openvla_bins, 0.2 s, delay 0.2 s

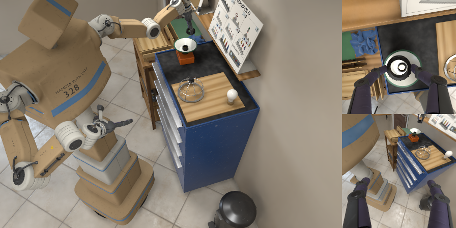R -241 23 1106, 16 -22 96, 99 8 -14, 126, tips 0 -74 146, 0 74 147. L 124 -532 1670, 22 56 80, 19 78 -60, 48, tips 0 32 146, 0 -32 146. Base. Camera 1227, -3 -61 -79

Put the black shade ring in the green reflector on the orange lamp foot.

128 127 128 128 128 128 255 128 128 128 128 128 128 125 132 133 128 122 121 67 128 128 128 128 128 128 128 128 128
